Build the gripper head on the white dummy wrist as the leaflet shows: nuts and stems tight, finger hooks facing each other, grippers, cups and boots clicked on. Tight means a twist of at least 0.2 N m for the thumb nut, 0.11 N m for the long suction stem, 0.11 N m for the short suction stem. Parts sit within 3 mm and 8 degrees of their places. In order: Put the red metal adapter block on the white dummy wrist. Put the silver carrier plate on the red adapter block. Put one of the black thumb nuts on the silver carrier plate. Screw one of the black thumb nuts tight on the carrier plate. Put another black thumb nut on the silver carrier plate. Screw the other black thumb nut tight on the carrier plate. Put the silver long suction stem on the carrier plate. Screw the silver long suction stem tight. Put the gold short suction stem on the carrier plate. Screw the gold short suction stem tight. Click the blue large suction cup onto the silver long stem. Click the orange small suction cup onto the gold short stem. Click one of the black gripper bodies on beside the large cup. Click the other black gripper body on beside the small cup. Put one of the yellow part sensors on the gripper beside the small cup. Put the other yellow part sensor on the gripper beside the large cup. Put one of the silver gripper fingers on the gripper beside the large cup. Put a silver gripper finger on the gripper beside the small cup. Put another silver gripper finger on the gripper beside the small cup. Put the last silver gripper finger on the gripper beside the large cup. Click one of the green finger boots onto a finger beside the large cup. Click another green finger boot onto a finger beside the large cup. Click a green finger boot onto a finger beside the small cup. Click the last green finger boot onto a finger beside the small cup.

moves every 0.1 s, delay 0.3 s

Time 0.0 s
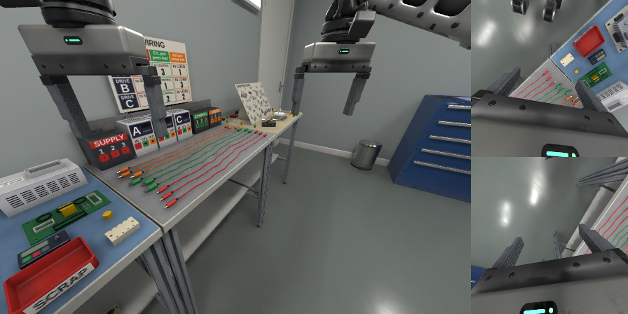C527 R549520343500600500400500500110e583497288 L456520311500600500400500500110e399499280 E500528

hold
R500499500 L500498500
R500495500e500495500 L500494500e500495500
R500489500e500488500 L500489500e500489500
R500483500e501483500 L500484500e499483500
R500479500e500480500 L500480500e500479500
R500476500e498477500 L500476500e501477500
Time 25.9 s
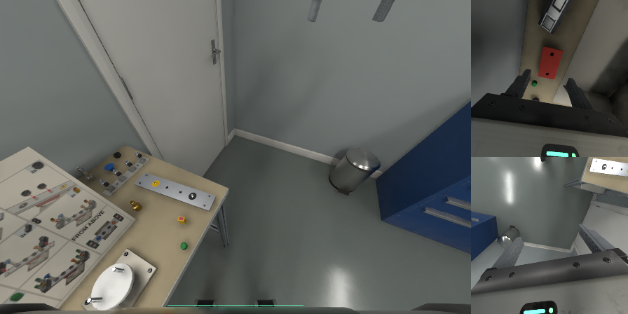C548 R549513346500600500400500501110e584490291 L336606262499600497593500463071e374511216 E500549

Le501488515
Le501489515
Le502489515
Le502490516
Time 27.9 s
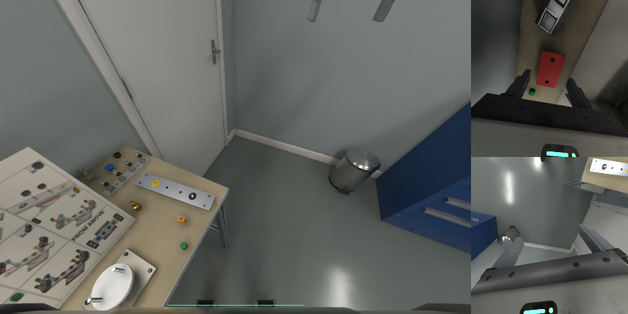C548 R549513346500600500400500501110e584490291 L336618262500600497593499463071e373503240 E500549

hold
hold
L500499500500500500460
L500499500500500500460
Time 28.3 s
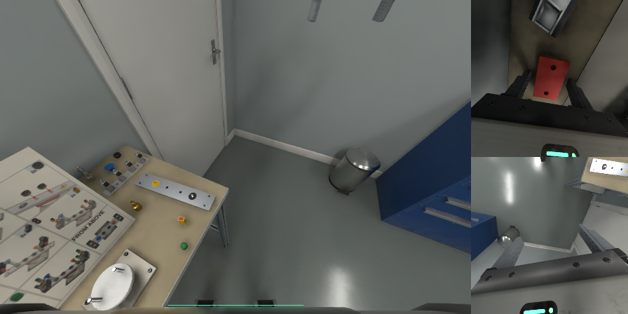C548 R549513346500600500400500501110e584490291 L335626262500600498593500463071e371512241 E500549

L500500500500500500460
L500500500500500500490
L500500500500500500490
L500500500500500500490
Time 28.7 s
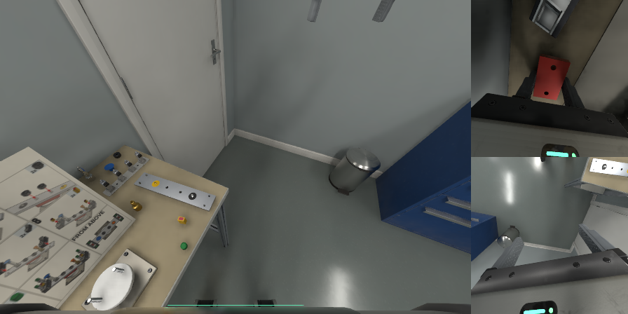C548 R549513346500600500400500501110e584490291 L336626262500600498593500463049e371512241 E500549

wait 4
L500490500
L500481500
L500476500
L501476499
L500476500
L500477500
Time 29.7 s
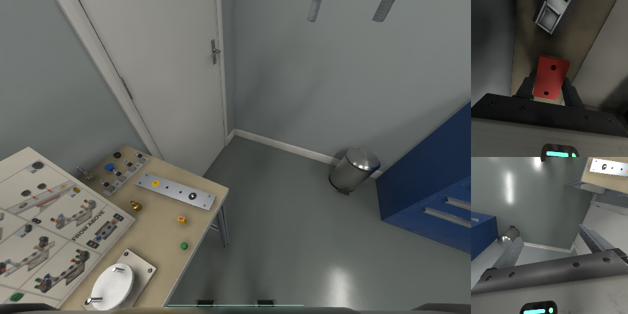C548 R549513346500600500400500501110e584490291 L336620262499600498593500463049e372508240 E500549

L500478500
L499477499
L499477501
L498477503500501500500
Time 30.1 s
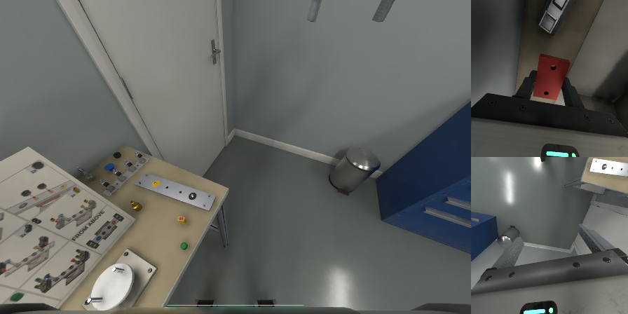C548 R549513346500600500400500501110e584490291 L336610262499600499593500463049e374500239 E500549

L497474503e508485502
L497471502499501500500e510484501
L498469501e510484499
L498469501499501500500
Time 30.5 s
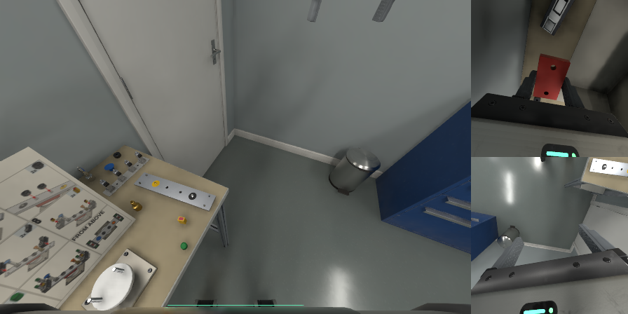C548 R549513346500600500400500501110e584490291 L335600263499600498593500462049e377494238 E500549

L498467500498501501500
L499463499498500501500
L500456498497500501500
L500451497497499501500
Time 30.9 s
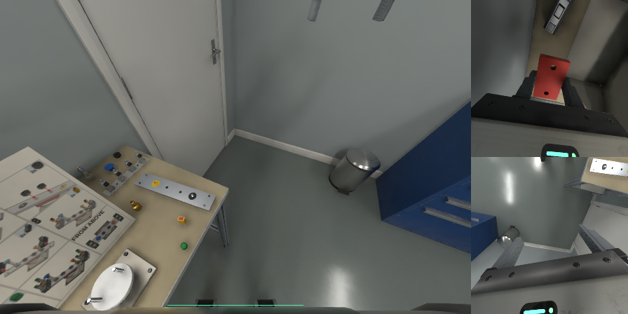C548 R549512346500600500400500501110e584490291 L334587263499600497592500461049e382486238 E500549

L501448496496499502500
L503448496495499502500
L505454497494500502500e516486493
L504462497494500502500e509492488
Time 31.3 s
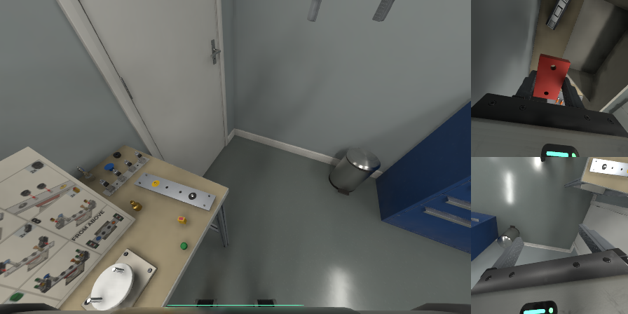C548 R549512346500600500400500501110e584490291 L334567262497600493593500462049e389478236 E500549

L502478498e504497492
hold
L500500500
hold
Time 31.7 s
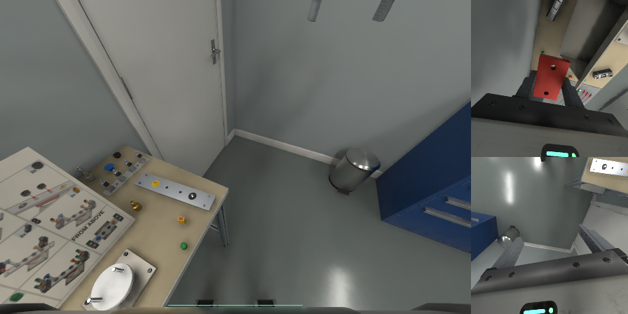C548 R549513346500600500400500501110e584490291 L335549261494599485593500462049e396471233 E500549

hold
hold
Le497503494
Le492508484
Le488513477
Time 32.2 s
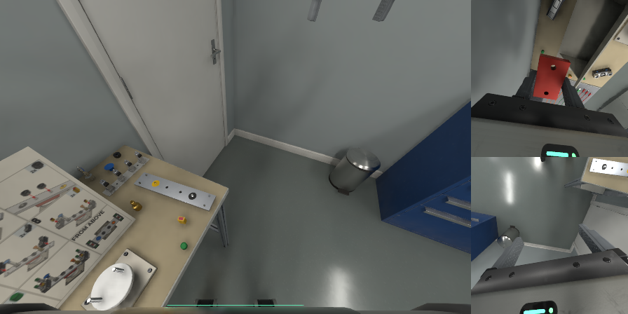C548 R549512346500600500400500501110e584490291 L335548261494599484593500462049e397471233 E500549

Le486517476
Le486520477
Le486521478
Le486523480
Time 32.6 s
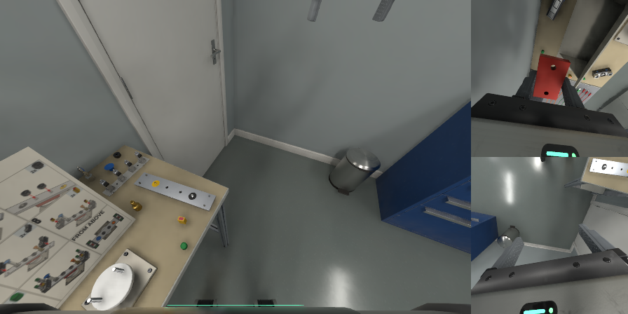C548 R549512346500600500400500501110e584490291 L335549261494599484593500462049e394474227 E500549

Le486525483
Le486527485
Le486528487
Le487528489
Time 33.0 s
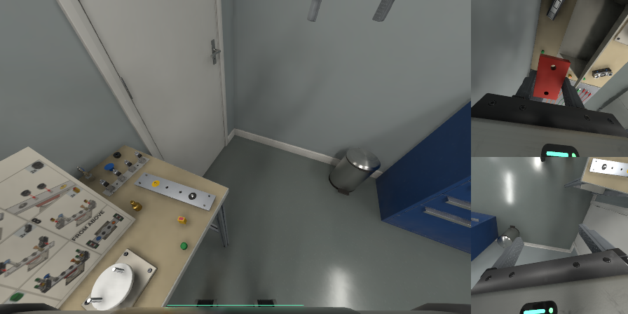C548 R549512346500600500400500501110e584490291 L335549261494599485593500462049e387483217 E500549

Le487529492
Le488530495
Le489530497
Le490530499
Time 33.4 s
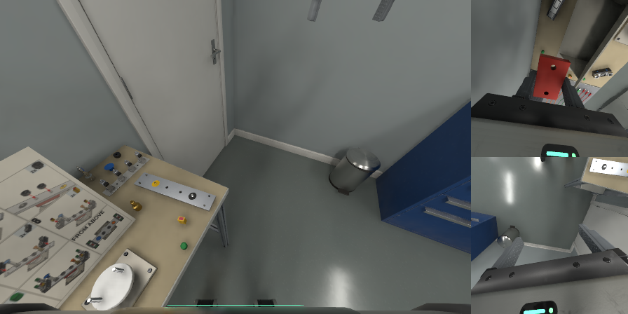C548 R549513346500600500400500501110e584490291 L335549261494599485593500462049e382495211 E500549

L500500500e490529502
Le491528504
Le493522505
hold
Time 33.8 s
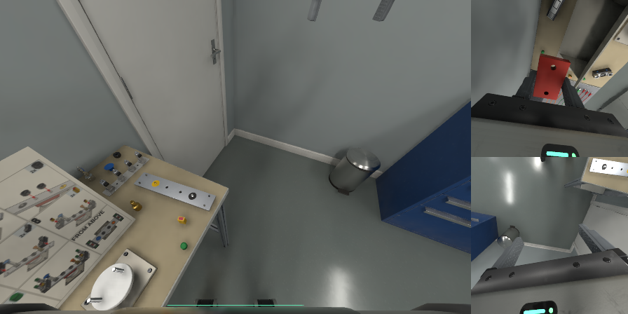C548 R549512346500600500400500501110e584490291 L335548261494599485593500462049e377508209 E500549

hold
hold
L515502507500503500500e503495495
L530505514501507500500e506488491
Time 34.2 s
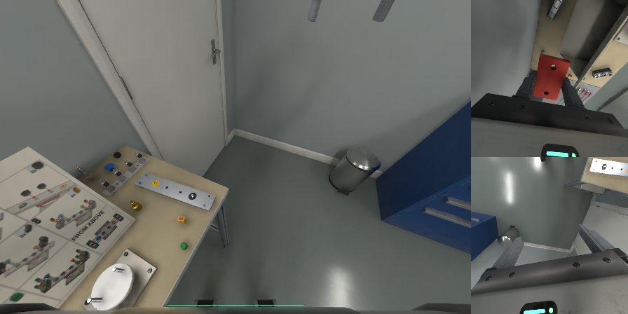C548 R549513346500600500400500501110e584490291 L335549261494599484593500462049e374517211 E500549

L540507518501510499500e508481491
L545508520502512499500e508478495
L548509522502513499500e508476498
L549509522502514498500e505481502
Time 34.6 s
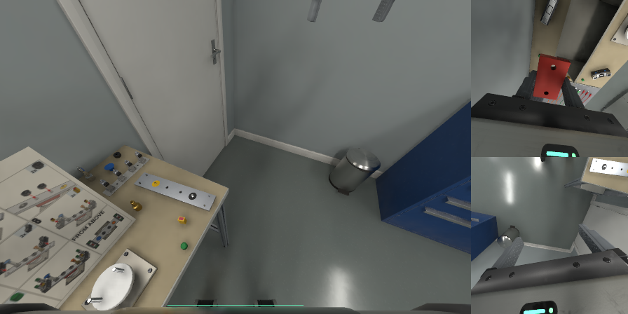C548 R549513346500600500400500501110e584490291 L344550264492599485590500456049e375515209 E500549

L549509522502515498500
L548509522502517498500
L548510522501517497500
L548510522501517497500
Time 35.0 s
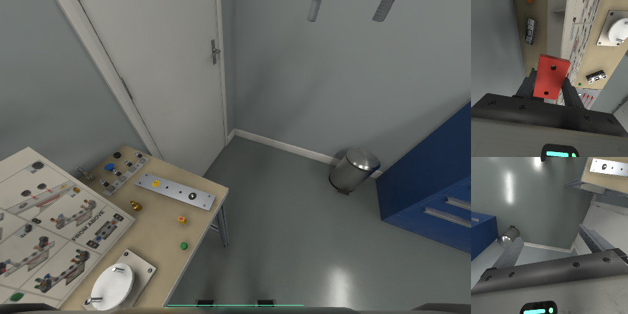C548 R549513346500600500400500501110e584490291 L364555273491599489579500439049e378506208 E500549

L548509522502518498500
L548509522502518498500
L549509521501518498500
L549509520501518497500
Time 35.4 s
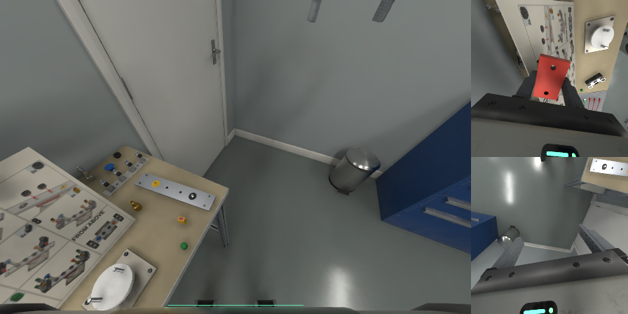C548 R549513346500600500400500501110e584490291 L385559283492599493561499421049e375509215 E500549

L549509518501517497500
L550509515501516498500
L551510512501516498500e508545561
L552510510501515497500e515531557
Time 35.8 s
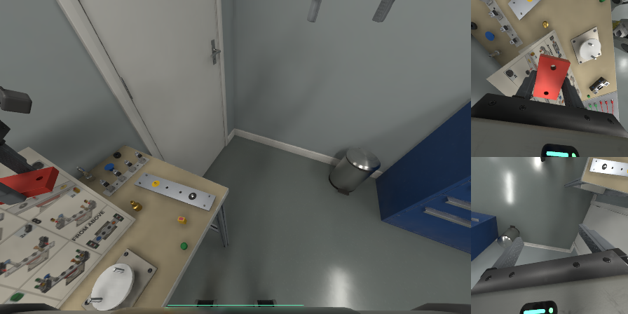C548 R549513346500600500400500501110e584490291 L406563291494600497537500407049e369520232 E500549

L553509507500514498500e519517555
L553508505500513498500e521506551
L552508504500511498500e524498548
L552509503500509498500e528493546
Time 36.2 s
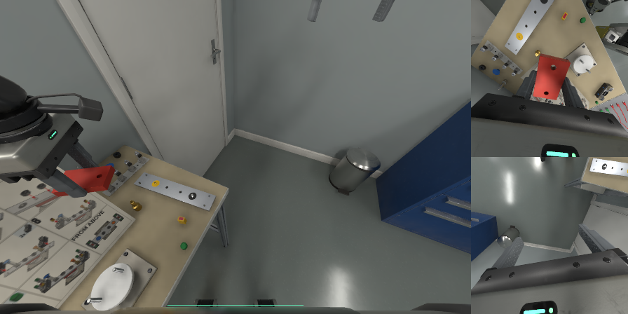C548 R549512346500600500400500501110e584490291 L429567296496600499515500401049e372538258 E500549

L552509503500505498500e532488544
L552509504500502499500e534483542
L552509504e539486540
L552509503e544489536
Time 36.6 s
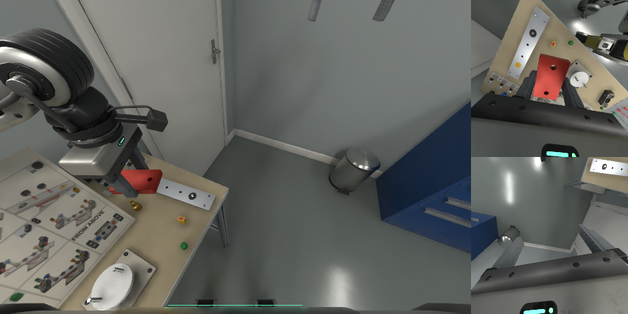C548 R549513346500600500400500501110e584490291 L451571297498600500499500400049e384538280 E500549

L552509503e546491532
L552509504e548495527
L551509504
L548508503
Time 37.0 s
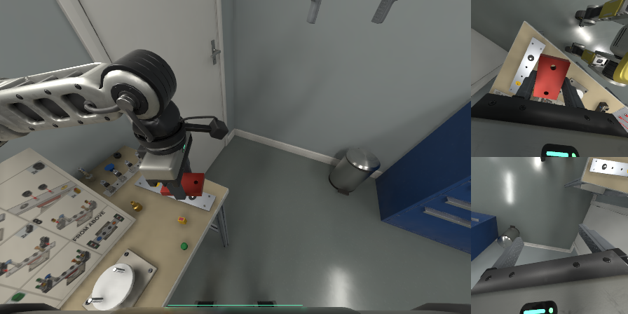C548 R549513346500600500400500501110e584490291 L474576299497600500498500400049e401533298 E500549

L538507502
L527504502
L514502501
hold
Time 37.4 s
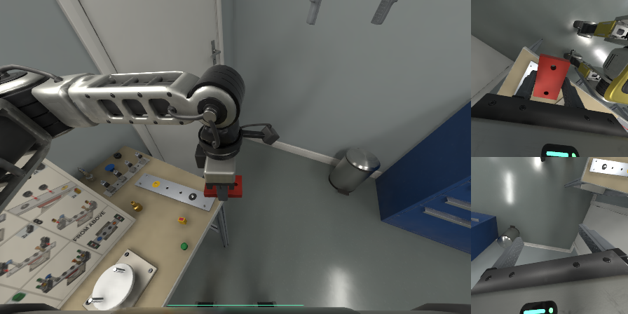C548 R549514346500600500400500501110e584490291 L495580300497600500498500400049e423532308 E500549

L501500500
hold
R500497500 L500497500
B500500505
B500500513
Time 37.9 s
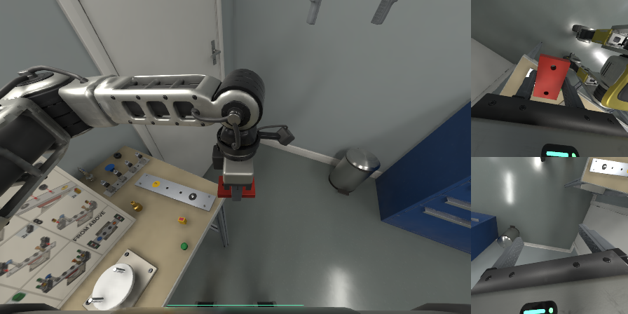C548 R549514346500600500400500501110e584490291 L500581300498600500498500400049e430533309 E500549

B500500522
R499498500 L499497501 B500500530
R499498500 B500500538
B500500546
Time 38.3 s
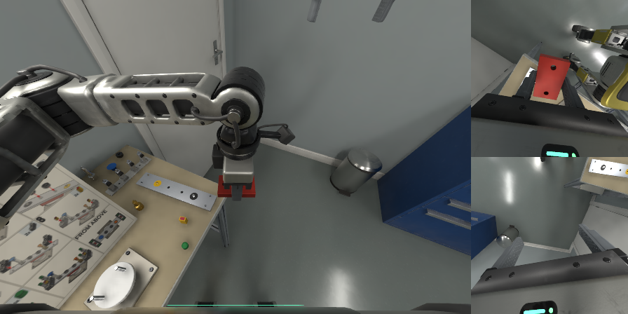C548 R549513346500600500400500501110e584490291 L500581300498600500498500400049e429533309 E500549

B500500554
R499500501 B500500560
B500500566
L500499499500499500500 B500500571
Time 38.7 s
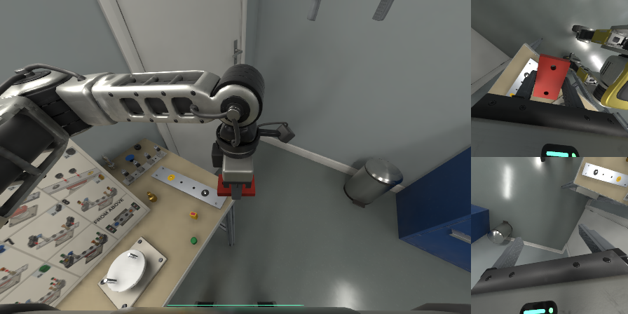C548 R549512346500600500400500501110e583490291 L500580300498600500498500400049e429533309 E500549

B500500575
B500500578
L499500500 B500500580
B500500581
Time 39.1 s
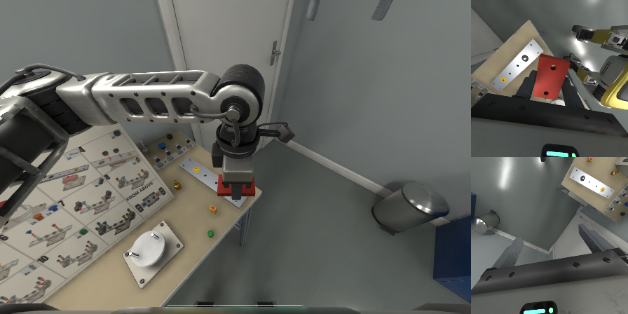C548 R549512346500600500400500501110e583490292 L500580300498600500499500400049e429533309 E500549

B500500581
B500500581
B500500579
B500500576
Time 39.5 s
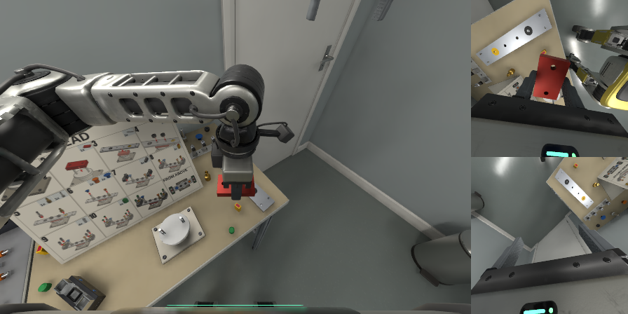C548 R549512346500600500400500501110e583490292 L499580300498600500499500400049e429533309 E500549

B500500572
B500500568
L501499500 B500500563
B500500556
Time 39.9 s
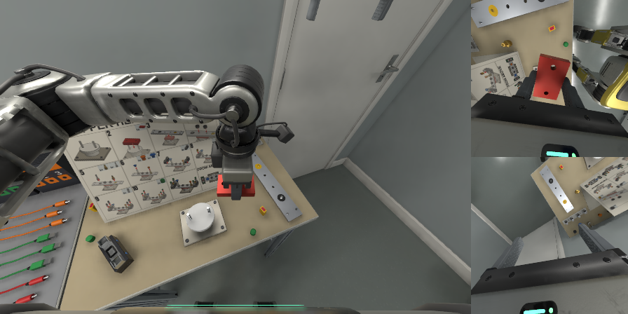C548 R549512346500600500400500501110e583490292 L499580300498600500499500400049e429533309 E500549

B500500549
B500500542
R501500499 B500500534
B500500525
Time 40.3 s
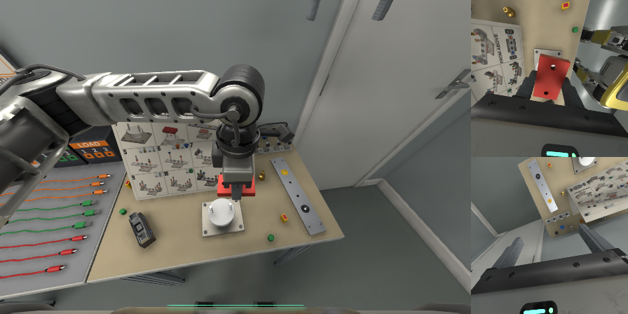C548 R549512346500600500400500501110e583490292 L500580300498600500499500400049e430533309 E500549

B500500516
R502502500 L501502500500501500500 B500500507
hold
hold
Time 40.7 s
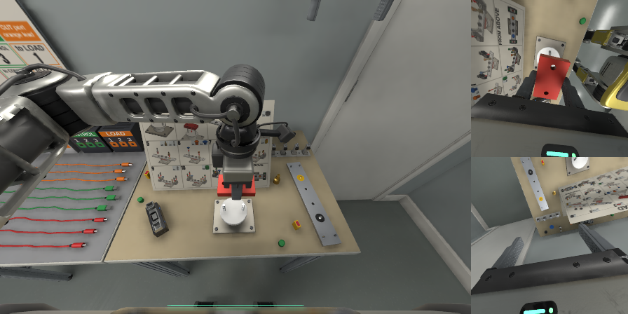C548 R549512346500600500400500501110e583490291 L500580300498600500499500400049e430533309 E500549

hold
R499500499
hold
R500500500
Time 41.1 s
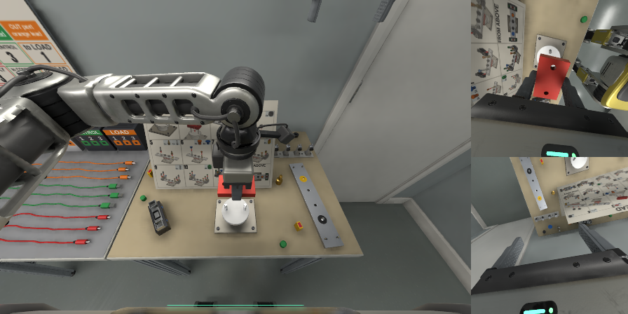C548 R549513346500600500400500501110e584490291 L500581300498600500498500400049e429533309 E500549

hold
hold
L499511500
L499525501500499500500
L499536501
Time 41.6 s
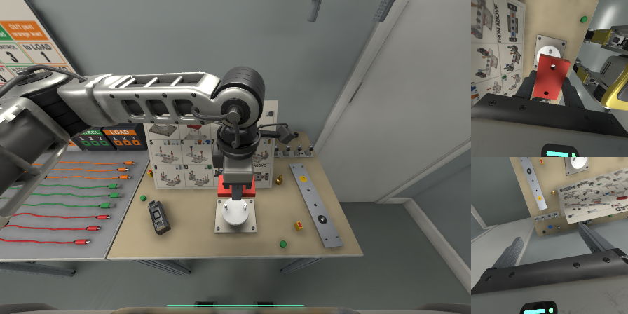C548 R549513346500600500400500501110e584490291 L500581300498600500498500400049e429533309 E500549

L499538501500498500500
L499532500
L499522500
L499511500
